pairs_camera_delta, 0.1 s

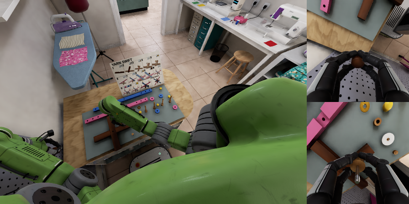R -223 145 725, -1 52 86, 97 22 -13, 0, tips 20 -6 145, 18 8 147, -18 9 145, -18 -8 147. L -511 253 533, 0 51 86, 74 58 -35, 0, tips 19 5 146, 18 -8 145, -18 -13 147, -18 12 146. Base. Camera 781, 0 -51 -86

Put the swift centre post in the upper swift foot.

R: position x=-11 y=+9 z=-6 rotation rx=+0.0 ry=-9.6 rz=-15.9 thumb thumb_x=-1 thumb_y=+5 thumb_z=-2 index index_x=+0 index_y=-14 index_z=-6 middle middle_x=+0 middle_y=-11 middle_z=-5 ring ring_x=+0 ring_y=+16 ring_z=-7 | L: position x=+0 y=+0 z=+0 thumb thumb_x=-1 thumb_y=-4 thumb_z=-2 index index_x=+0 index_y=+5 index_z=-2 middle middle_x=+0 middle_y=+9 middle_z=-3 ring ring_x=+0 ring_y=-9 ring_z=-3 | base forward=+0 left=+0 turn_left=+0.0
